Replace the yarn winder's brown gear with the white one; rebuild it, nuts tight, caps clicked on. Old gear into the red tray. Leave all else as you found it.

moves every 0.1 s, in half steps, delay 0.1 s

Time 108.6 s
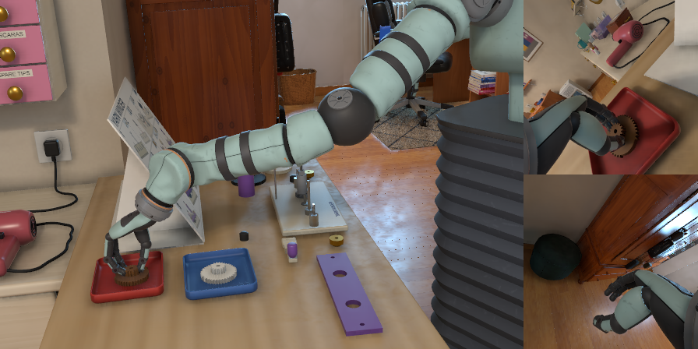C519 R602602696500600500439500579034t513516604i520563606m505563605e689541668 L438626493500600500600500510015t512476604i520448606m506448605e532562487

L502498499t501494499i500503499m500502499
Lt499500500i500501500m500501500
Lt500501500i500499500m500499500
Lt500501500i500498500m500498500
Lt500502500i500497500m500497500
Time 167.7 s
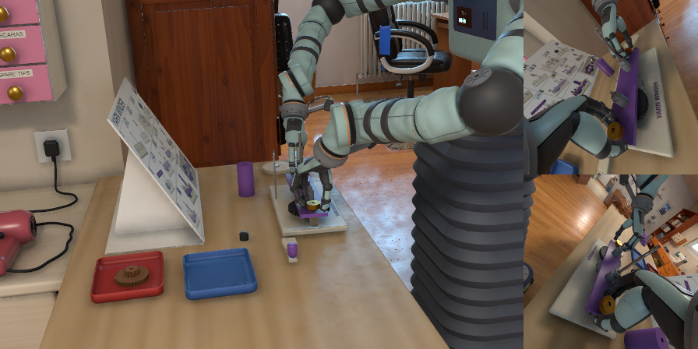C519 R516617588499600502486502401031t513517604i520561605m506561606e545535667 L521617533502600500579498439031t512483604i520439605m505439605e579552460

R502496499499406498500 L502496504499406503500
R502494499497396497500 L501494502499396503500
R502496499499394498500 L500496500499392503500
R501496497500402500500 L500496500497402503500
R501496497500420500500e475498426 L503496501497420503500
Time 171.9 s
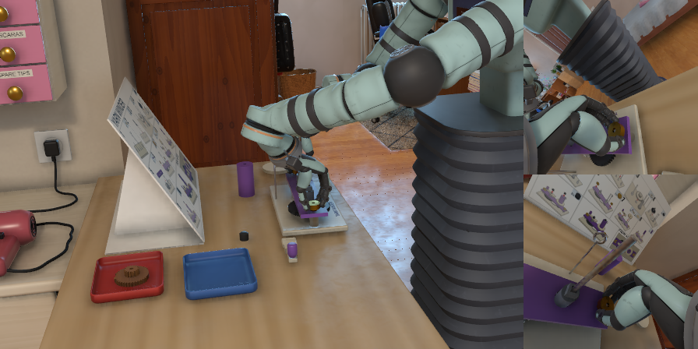C519 R516617587500600499408500539018t515524604i521554605m505556605e568581646 L521617533500600501420501440019t512476604i521445605m505446605e558547486

R503496501500500500500 L503496501500500500500
Rt498515496
hold
hold
hold
R503498503500496500500t499507498i499497499m500497499 L504498500498496501500t501492498i499505499m500504499
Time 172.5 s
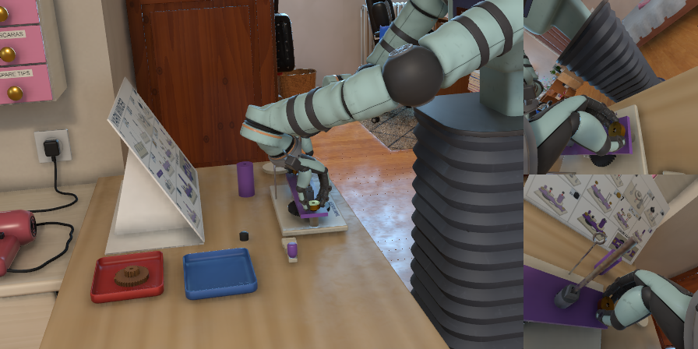C519 R516617587500600499408500540018t514524604i520554605m505556605e569581646 L521617533500600501420501440019t513477604i521445605m505446605e557547486

R503498503502490499500t500500499i500501500m500501500 L504498498498492501500t500501500i500499500m500499500
R503496503503486501500t500499500 L504498498500488500500
R503498503500478500500t499498500i500501500m500502500 L502498499500480500500t501502500i500498500m500498500
R501498502500454500500t499498500i500502500m500502500 L503498501500456500500t501502500i500498500m500498500
R502498499500430500500t499497500i500503500m500503500 L504498500500432500500t501503500i500496500m500497500
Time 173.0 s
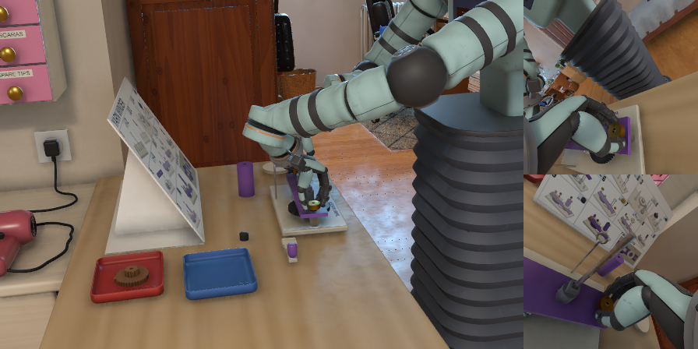C519 R516617587500600500405500530022t515522604i521556605m505557605e567579650 L521617533500600500427500432022t512479604i521443605m505444605e559547484

R503496501502412499500t499497500i500503500m500502500e458420581 L502498499500412500500t501504500m500495500
R503496501501398497500 L502496499500400500500t500503500m500496500e545492426
R503498501498392496500i500502500 L502496499501394502500t500502500i499499500
R503496503498392496500m500501500 L502498499501394502500
R503496503499400498500t499499500m501501500 L504498500501402502500
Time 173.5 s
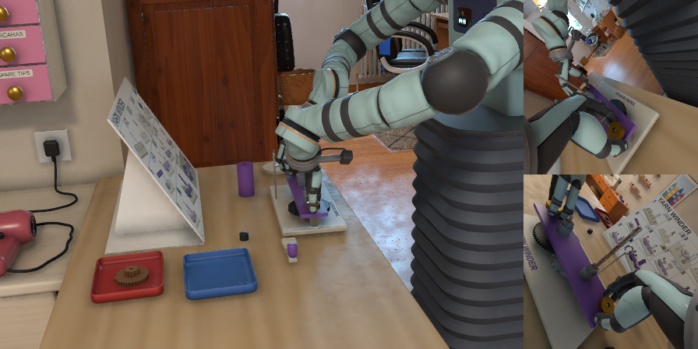C519 R516617587500600501413501450028t514519604i521560605m505560605e557558668 L521617533500600498501498400031t513483604i521439605m505439605e569545466

R503496501497408499500i499501500 L506496504503412501500e528506474
R501496502497416497500e437398474 L505494506505420502500e550564484
R497494503499426498500 L503496501503426503500e554578497
R495492502500434500500 L501496497501430502500
R498492501500426500500 L500496500499424503500
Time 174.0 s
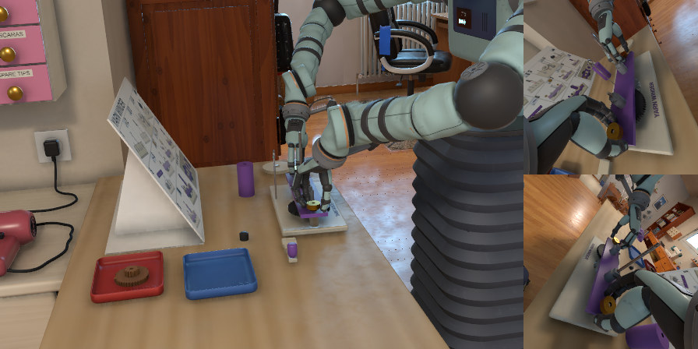C519 R516618587500600501480501402030t513518604i520561605m506561605e544535667 L521617533501600500574499433031t513483604i520439605m505439605e579552460

R503494501497408499500 L501496502499408503500
R502496499497396499500 L501496502499396503500
R502498499499394498500 L501496502498394501500
R500496500502402499500 L500496500498400501500
R499494498502420499500 L502498499496418502500
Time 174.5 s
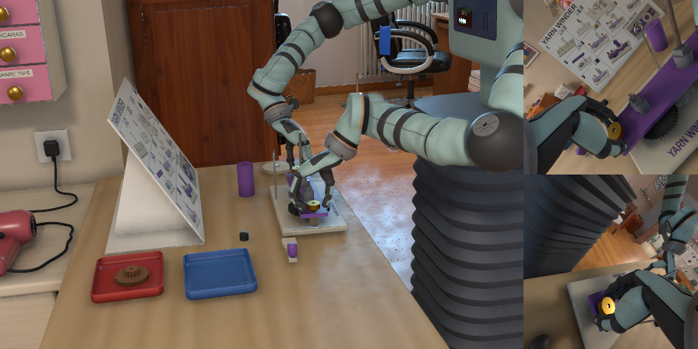C519 R516617587500600500562500421030t513518604i520561605m506561605e541543655 L521617533501600502599499514031t513483604i520439605m505439605e586573474

R502496499503444501500 L504498500496444502500e508538571
R503496501501474502500 L505496502496474502500
hold
R500498500503500501500 L503496501498498501500
hold
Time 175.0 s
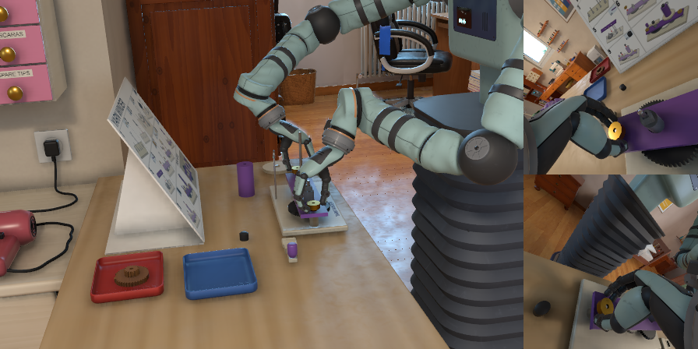C519 R516617587500600499589500455030t513518604i520561605m506561605e538544645 L521617533500600500584500555031t513483604i520439605m505439605e589582488

L502498499500500500500
hold
hold
R503496501500502500500t500502500i500498500m500498500 L503496501500502500500t500497500i500502500m500503500
R503496501500504500500t500505500i500493500m500496500 L501496502500504500500t500494500i500505500m500505500
R502498499500506500500i500491500 L500498500500506500500m500505500
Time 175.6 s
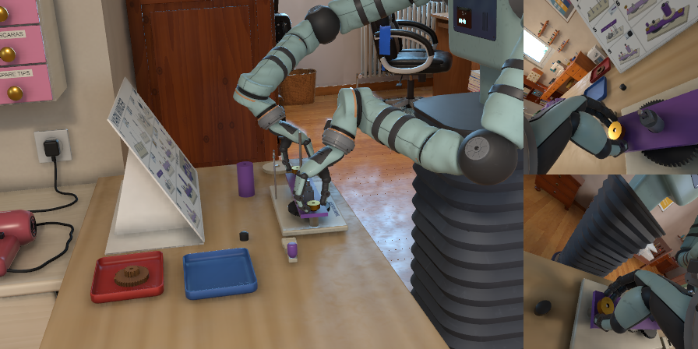C519 R516617587500600500589500454030t513518604i520561605m506561605e538544644 L521617533500600500584500555031t513483604i520440605m505439605e589582489

R502498499500506500500t500504500i500495500m500496500 L502498499500506500500t500495500i500505500m500505500
R503496501500508500500t500501500i501500500m500496500 L502498499500508500500t500498500i500505500m500505500
R503496501500514500500t500499500i500499500m500500501 L502498499500514500500t500497499i500502499m500502499
R502498499500534500500t501506499i499495499m500498499e505494526 L503498501500534500500t500490497i499504498m500504497
R502498499498558501500t501512497i499493498m499495498 L503498501500558500500t501483495i499507498m500507497
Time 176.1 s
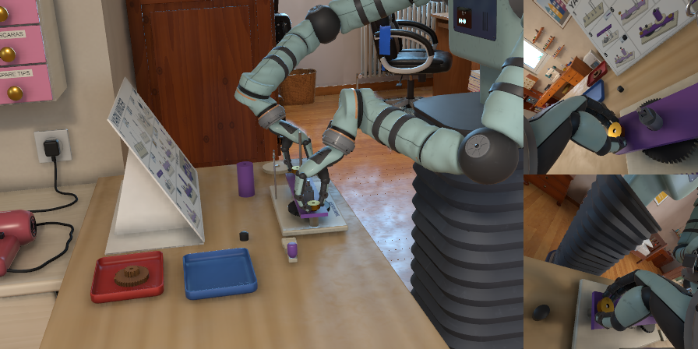C519 R516617587500600500585500447023t513521604i520556605m506557606e538544646 L521617533500600500588500547021t513478605i520444606m505444606e588580486

R503498501498582501500t502515496i499492498m499494497 L502496499502584499500t500483495i499507498m500508497
R503498501500600500500t502515496i499492498m500494498 L502496499502602499500i499507498e478414404
R501498502501608502500t503516495i498491497 L502498499502608499500i499507498m500508497
R501498502501606502500m500494498e507448543 L502498499502604499500
R501498502498588501500e489434514 L501496497502588499500
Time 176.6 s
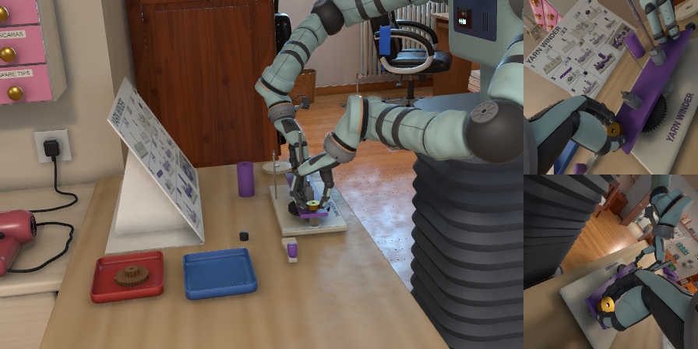C519 R516617587500600502521502402019t512523604i520555605m505555605e543540663 L521617533500600499595499469018t514476604i520446605m505445605e583562464

R505498502496566500500e499472512 L501496497502568499500
R506496499497558499500e529536529 L502498499502560499500e459432497
R506498499498562501500e552584536 L502498499502564499500
R503498501499572503500 L499496498500572500500
R503496501501582502500 L499496498500578500500
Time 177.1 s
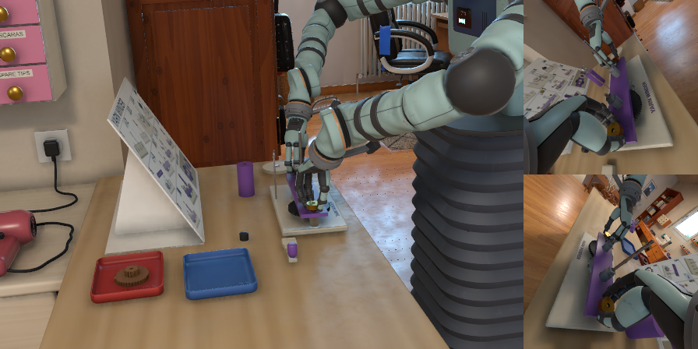C519 R516617587501600500454501411019t511524604i520555605m505555605e548541670 L521617533500600500552500415018t514476604i520446605m505444605e573543460

R503498501501592502500 L500498500500590500500
R500498500501602502500t504514496i499489497m500493497 L500498500502602499500
R500496500501608502500 L501498502501608497500
R503496501501608502500 L501498502499608498500
R503496501502596504500 L501496502500596500500
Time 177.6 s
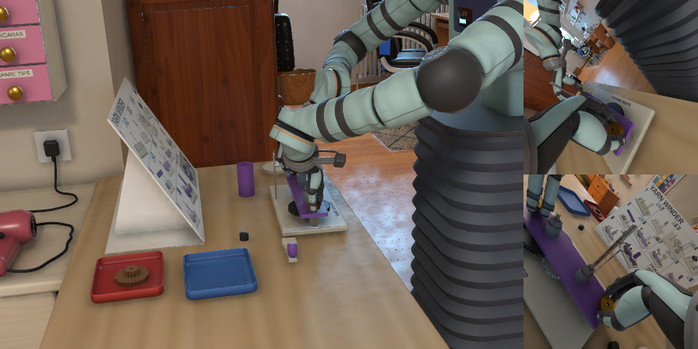C519 R516617587501600499402501481019t512524604i521555605m505555604e559564664 L521617533500600500468500405018t514475604i520445605m505444605e565546472

R502496499503576503500 L501496502500578500500
R504496500503548501500 L503496503500550500500t498485495
hold
R503496501503504501500
R503496501t502512496i498492497m500497499 Lt498486495
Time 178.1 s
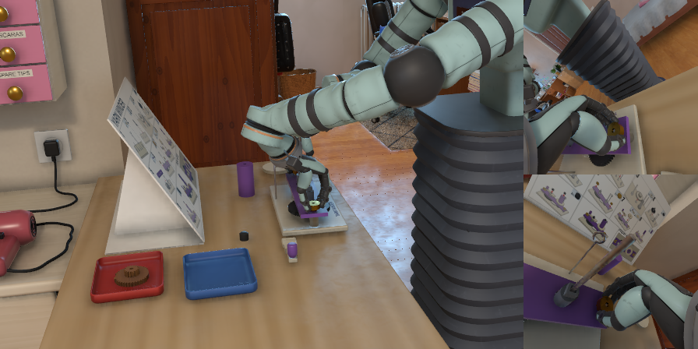C519 R516617587500600499408500539019t513523604i521554605m505554604e566579648 L521617533500600501420501439018t514476604i520445605m505444605e558547486

Rt502510498i498493498m500498500 Lt498488497i499506499m500507498
R503496501500498500500t501504499i499497499m500499500 Lt499494498i500502499m500503499
R503496501500494500500t500499500i501500500m500500499 L501496502500496500500t500499500i500499500m500499500
R503496501500490500500i500501500m500500499 L501498502500490500500t500501500i500498500
R503498501500484500500t500498500i500501500m500501500 L503498501500484500500t500501500i500498500m500498500
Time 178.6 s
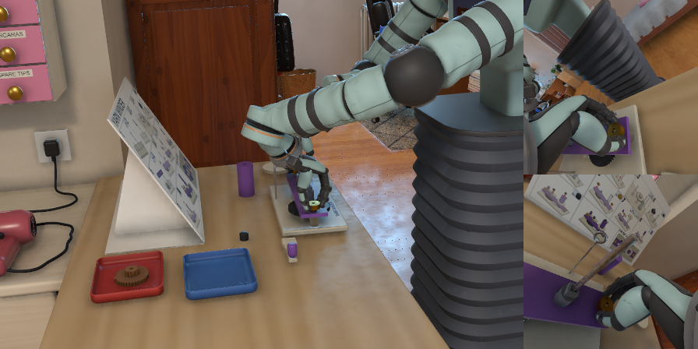C519 R516617587500600500407500537020t513522604i521556605m505555605e566579648 L521617533500600501421500439020t514477604i520445605m505444605e558547486

R502498499500464500500t500498500i500502500m500502500e474464540 L503498501500464500500t500502500i500498500m500498500e511496471
R502496499500440500500t500496500i500503500m500504500 L503498501500438500500t500503500i500496500m500496500
R503496501499418498500t500497500i500503500m500504500 L502496499500418500500t500503500m500497500
R503496501499402498500 L504496498500404500500i500498500
R503496501499396498500i499502499e466408566 L504498498500396500500e543486430
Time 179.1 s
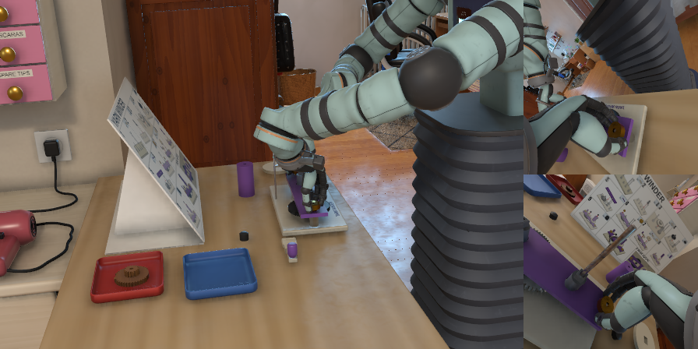C519 R516617587500600501400500493028t513519604i521559606m505559604e560568661 L521617533500600500456500410028t514480604i520440605m505440605e563546475

R503496501499394498500i499501500m500501501 L503498497501394502500t499501500
R501496502497402499500 L501498497501402502500i500499500
R501496502497412497500 L505496502503414501500e513482476
R502496499497420497500e441398477 L507496506503422501500t499501500e537536481
R500494500499430498500 L503496503503430501500e551572487
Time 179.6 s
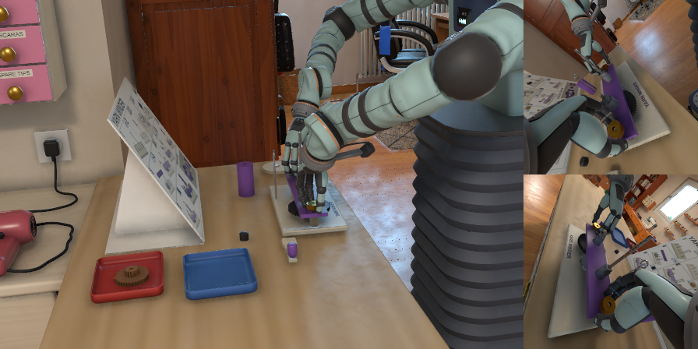C519 R517618587500600501448501415030t513518604i520561606m505561605e550544671 L521617533501600499547499411030t513482604i520439605m505439605e570540461

R495494502500438500500e465452468 L499496498501436502500
R496494500500442500500e497518488 L500498496499438503500
R502494499499430498500 L502498499499428503500
R504496500499410498500 L501496502498410501500
R504496500499396498500 L501496502498396501500
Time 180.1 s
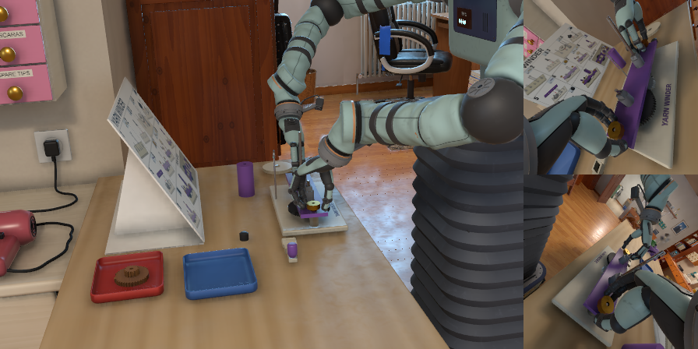C519 R516617587499600501509501400030t513518604i520561606m505561605e543537665 L521617533501600501591499458031t513482604i520439605m505439605e581557462

R502498499499394498500 L500498500497392503500
R501496497500404500500 L501498497496402502500
R501496497503420501500e477500425 L504498498496420502500
R502496499503446501500 L504498500496446502500
R503496501503476501500
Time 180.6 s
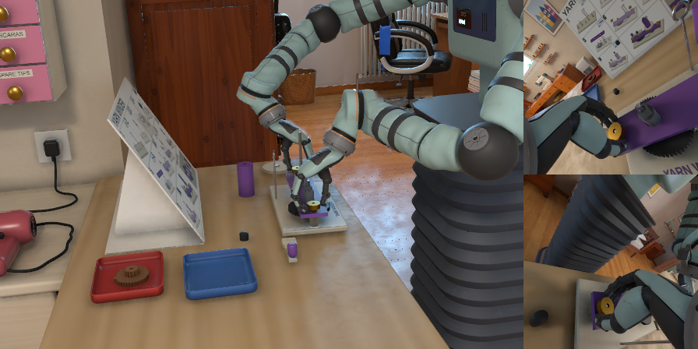C519 R516617587500600499584500446030t513518604i520561606m505561605e538543647 L521617533500600502589499545031t513482604i520439605m505439605e586578483

R503498501
L503496501498498501500
R502498499
L502498499
hold
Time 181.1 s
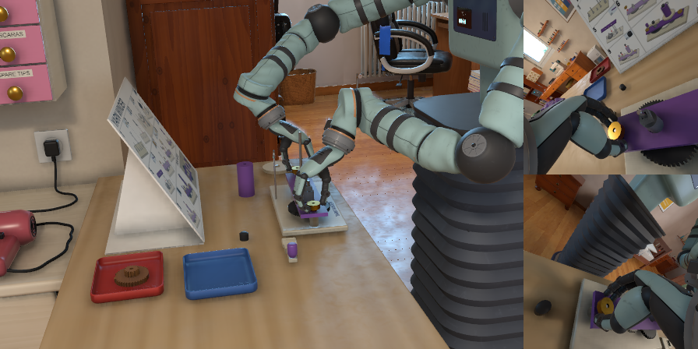C519 R516617587500600500589500455030t513518604i520561606m505561605e537543644 L521617533500600500584500555031t513482604i520439605m505439605e587581487

hold
R503496501500502500500t500502501i500496500m500497500 L502496499500504500500t500497500i500502500m500503500
R503496501500504500500t500504501i500494500m500495500 L502496499500506500500t500495500i500508500m500505500
R502498499500506500500t500504500i500494500m500495500 L500498500500504500500i500504500
R502498499500506500500t500506500i500494500m500495500 L502498499500506500500t500496500i500505500m500505500
R503498501500508500500t500501500m500495500 L502496499500508500500t500501500i500505500m500505500
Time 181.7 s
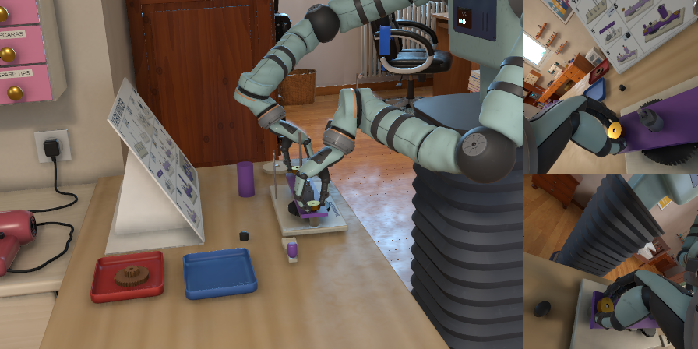C519 R516617587500600500588500452023t513520605i520556606m505557605e538543645 L521617533500600500585500552023t513479604i520444605m505443605e587580486

R503496501500514500500t500507499i499497499m500498499 L502498499500512500500t500496499i499502499m500502499
R502498499500534500500t501514496i499494498m500495498 L503498501500534500500t500491498i499504499m500503498e486470456
R502498499500558500500t502520494i498492497m500493496 L503498501500560500500t501486496i499504498m500504497
R503498501500582500500t502516495i499493498m500494497e520490563 L502498499500584500500t500486496i499506498m500505498
R502498499500600500500t501511497i499495498m500495498 L502496499502600499500t501485496i499507498m500506498
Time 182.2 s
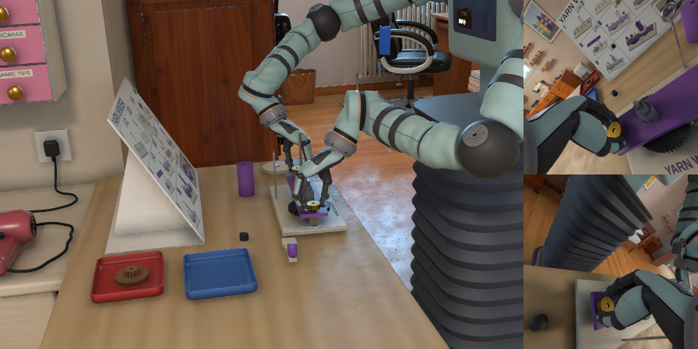C519 R516617587500600500571500430019t513523605i520554605m505555605e540543652 L521617533500600500596500527020t513478604i520445605m505445605e585574477

R500498500501608502500t502513496i499494498m499494498 L502496499501608497500t501485496i499507498m500507498
R501498502501606502500t502514496i499493498m499493498e506450541 L502498499501606497500
R501498502498586501500t502516495i498491498m499492497e488436512 L502496499504586498500i499508498m500508497
R503498501496564500500i498491497e494468507 L502496499504566500500
R504498500497554499500e523532527 L502498499502558499500e460434499
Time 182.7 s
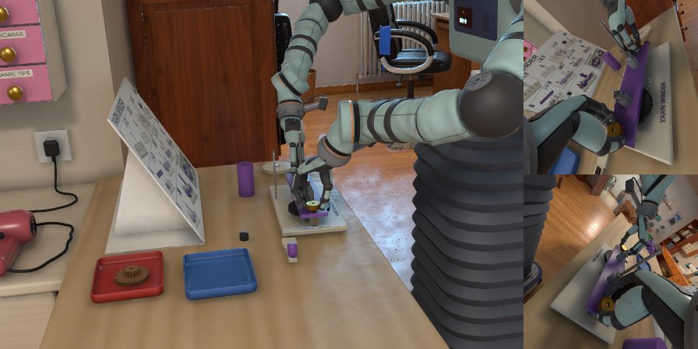C519 R516617587500600502486502401019t513524604i520554605m505556605e542532664 L521617533500600499579499439019t513476604i520445605m505445605e578552460

R504498500500558500500e548580537 L503498501499560498500
R503498501501568502500 L502498499499566498500e463458519
R501498502501576502500 L499498498500572500500
R501498502501584502500 L501498497500582500500
R500498500501596502500 L502498499502596499500
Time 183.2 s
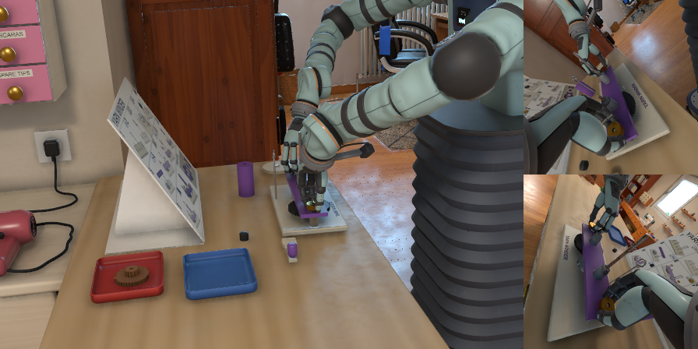C519 R516617587502600500432501427018t513524604i520554605m505556605e552548671 L521617533500600499529499404019t514477604i520445605m506445605e570540462

R499498503502606504500 L503498501501606497500t499486495
R501498502503608503500 L503498501501610497500
R501498502503600501500 L501498502500602500500
R502498504503582501500 L501496502500582500500
R503498503503558501500t499513496i499493498m500494498e524548436 L503496501500558500500
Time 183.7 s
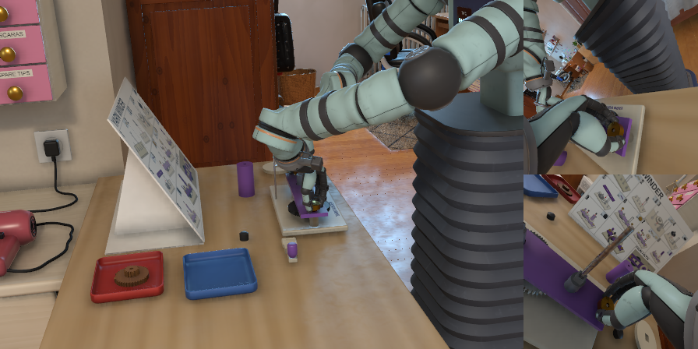C519 R516617587501600499401501513018t514524604i520554605m505555605e561571656 L521617533500600500439500421019t513476604i520445605m506444605e560547480

R503498503503526501500t498511497i499494498m500496498 L503498503498528501500
R503498503503506501500t498512496i499493498m500495498
Rt499514496m500494498
Rt499516495i499492498m500493498
hold
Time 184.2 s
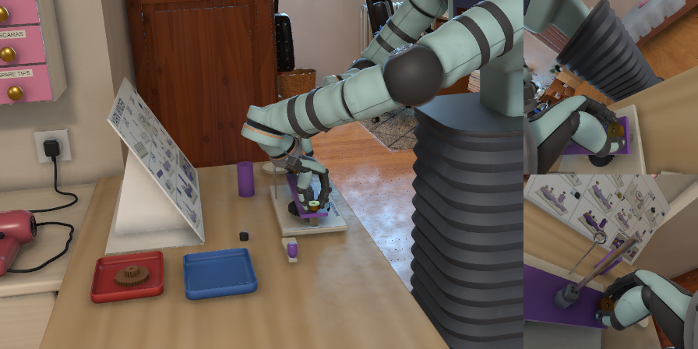C519 R516617587500600500408500539018t514523604i520554605m505555605e565578648 L521617533500600500420500440019t513477604i520446605m506445605e557547486

Rm500493497
hold
hold
R503496501500500500500
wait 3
R503498503500494500500t499511497i499495498m500495498 L502496504500498500500t500490498i499504499m500505499
R503498503500490500500t500502500i500499500m500499500 L502496504500494500500t500498500i500501500m500501500
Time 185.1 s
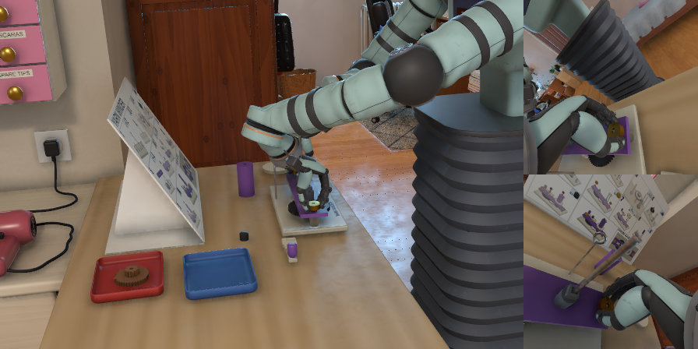C519 R516617587500600500408500540018t514523604i521554605m505555605e565578648 L521617533500600500420500440019t513477604i520446605m506445605e557546486

R503496503501486497500t500499500i500501500m500501500 L503498503500488500500t500501500i500499500m500499500
R503498503501478497500t500498500i500501500m500501500 L503498503500480500500t500501500i500498500m500498500
R503498501500456500500t499498500i500502500m500502500 L501498502500458500500t500501500i500497500m500498500
R503498501500432500500t499498500i500502500m500503500 L503498501500432500500t500501500i500497500m500497500
R503498501499410498500t499497500i500504500m500504500e464420576 L503496501500412500500t500503500i500497500m500497500
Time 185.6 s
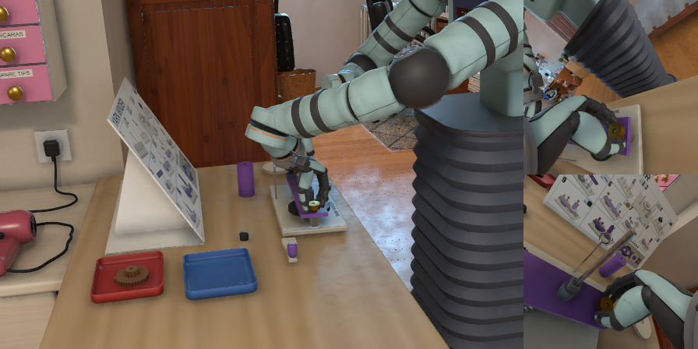C519 R516617587500600500402500521023t515520605i521556605m505556605e562574654 L521618533500600500434500425024t512480604i520444605m506443605e560547482

R504496500499396498500i500503500 L504496498500400500500
R504496500499392498500i500503500 L503498497501396502500t501502499e539480432
R504496500499394498500t499499500i499502500m500501500 L501498497499396503500t501500500i500499500m500499500
R503496501498402496500m500501500 L502496499501404502500i500498500m500499500
R501496502497410497500e448402493 L506496504503416501500e528506474
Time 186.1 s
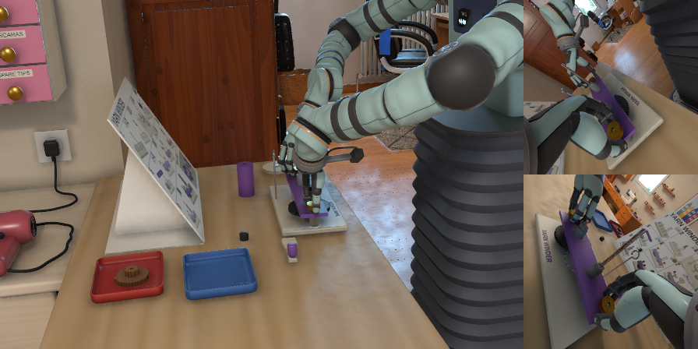C519 R516618587500600502425501434030t514518604i521560605m505560605e554552670 L521618533500600498521498402029t513482604i520441605m506440605e569542464

R503496501497420497500 L506496504503424501500e552562483
R499494503497432499500 L502496499502432504500t500501500m500499500
R495494502500440500500e475470474 L501496497500438504500
R496494502500442500500 L500498500499438503500
R502494499497426499500 L500498500498424501500
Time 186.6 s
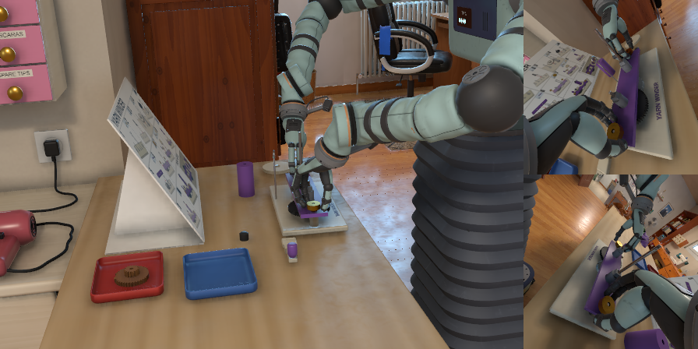C519 R516618587500600501487501401031t513517604i520561605m505561605e542532665 L521617533501600500579500439031t513482604i520439605m506439605e579553460

R500494500497406499500 L501498502498406501500
R503496501499396498500 L500498500499396503500
R502496499500394500500 L501496497497394503500
R501496497500408500500 L502498499496408502500
R502498499502428499500 L503498501496426500500
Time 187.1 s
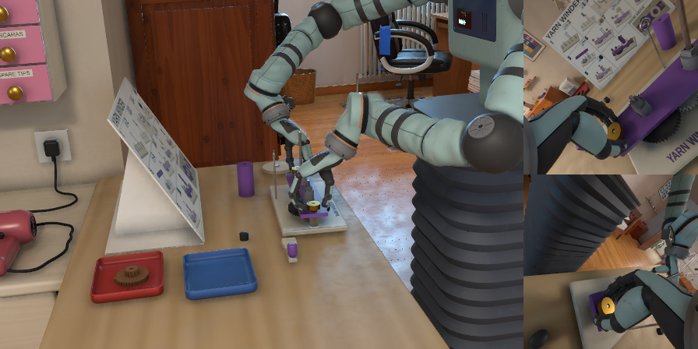C519 R516617587500600499568499427031t513517605i520561605m505561605e540543653 L521617533500600501598499521031t513483604i520439605m506439605e585574475

R500498500503458501500 L504498500496456500500
R500498500503484501500
Re498492490 L504498500498498501500
hold
hold
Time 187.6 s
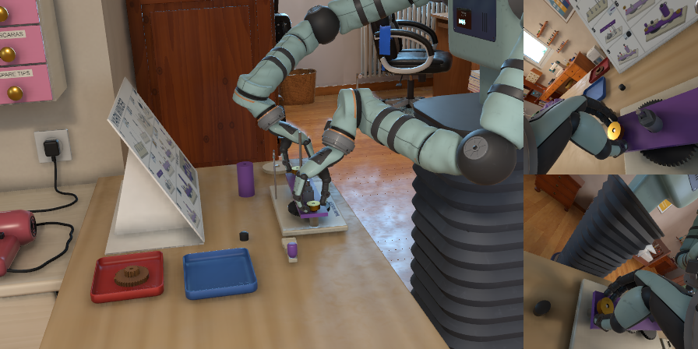C519 R516617587501600499589499455031t513517605i520561605m505561605e537543644 L521617533500600500584500554031t513483604i520439605m506439605e588582488

hold
hold
R503496501
hold
L500496500
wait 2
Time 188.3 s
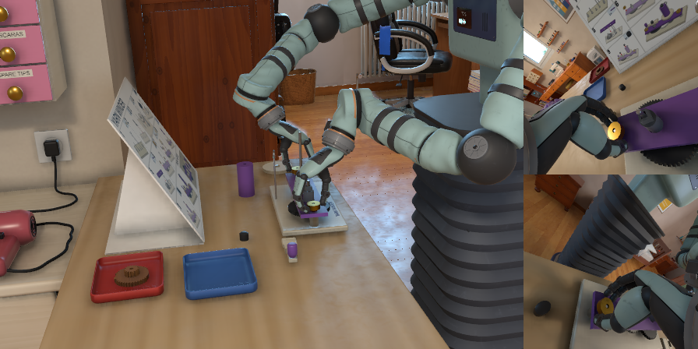C519 R516617587501600500589499455031t513517605i520561605m505561605e537543644 L521617533500600500584500554031t513483604i520439605m506439605e588581488

R502498499501502502500t500502500i500498500m500499500 L502496499500502500500t500499500i500501500m500502500
R502498499501504502500t500505500i500495500m500495500 L502496499500504500500t500493500i500505500m500505500
R503496501500506500500 L502498499500504500500t500490500
R503496501500506500500t500505500i500495500m500495500 L502498499500506500500t500494500i500505500m500505500
R503498501500508500500t499500500i500495500m500495500 L502496499500508500500t500502500i500505500m500505500
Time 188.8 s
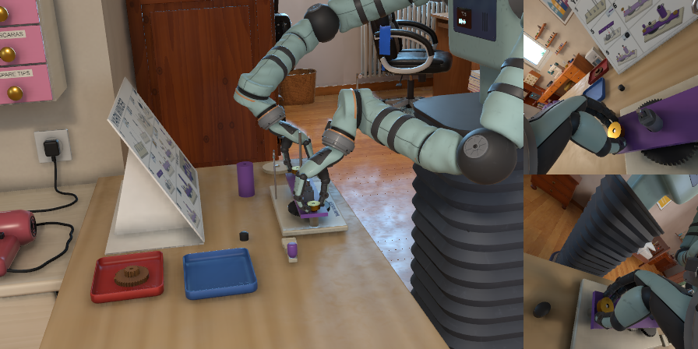C519 R516617587500600500588500452023t513521605i520557605m505557605e537543644 L521617533500600500586500552023t513478605i520443605m506443605e588581487

R502498499500514500500m500495500 L502496499500512500500i500505500m500505500
R502498499500534500500t500506498i500498499m500498499 L502498499500534500500t500493499i499502500m500502499e485470454
R501498502498560501500t502514496i499496498m500496497 L502498499500560500500t501486497i499505498m499505497
R501496502498584501500t502520494i499494497m500493496 L503498501500584500500t501483496i499506498m499505497
R501498502500600500500t502517495i499493498e524482572 L503498501502600499500t501483495i499508497m499506497
